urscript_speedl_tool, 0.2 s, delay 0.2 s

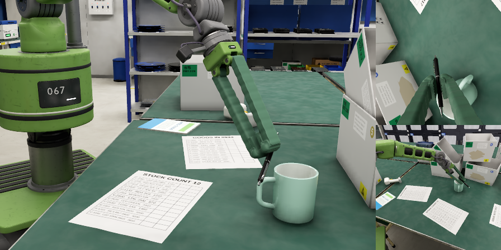R 147 254 752, 37 78 -50, -50 62 60, 7. Camera 418, 0 27 96, 100 0 0

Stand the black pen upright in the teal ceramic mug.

speedl(in_tool([-0.069, -0.038, -0.026, 0.01, -0.20, 1.09]), a=5)
rq_move(241)
